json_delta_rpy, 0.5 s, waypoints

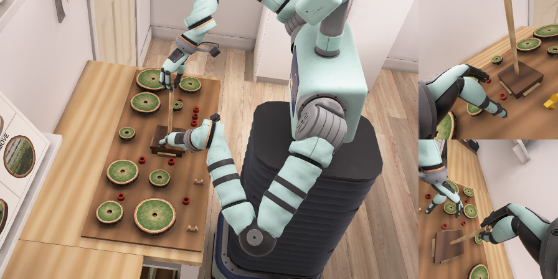R 454 28 261, 0 0 -100, 72 70 0, 7, tips 12 29 105, 21 49 106, 5 47 106. L 415 130 111, -3 -37 -93, -100 9 0, 76, tips 12 5 105, 18 -84 106, 4 -83 106. Base. Camera 347 1019 1083, -2 -69 -72, -99 -8 10

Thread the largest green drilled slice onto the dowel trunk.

{"right": {"position": {"x": -0.5, "y": 0.2, "z": -1.7}, "rotation": {"roll": -0.3, "pitch": 0.0, "yaw": -50.0}, "grip": 0.00, "thumb": {"thumb_x": 1.8, "thumb_y": 12.9, "thumb_z": -4.4}, "index": {"index_x": -2.5, "index_y": -8.6, "index_z": -2.5}, "middle": {"middle_x": -0.9, "middle_y": -6.0, "middle_z": -2.8}}, "left": {"position": {"x": -0.2, "y": 0.2, "z": 0.0}, "thumb": {"thumb_x": 0.3, "thumb_y": -0.3, "thumb_z": -0.1}, "index": {"index_x": 0.0, "index_y": 0.1, "index_z": 0.0}, "middle": {"middle_x": 0.0, "middle_y": -0.2, "middle_z": 0.0}}, "base": {"forward": 0.0, "left": 0.1, "turn_left": 0.0}}
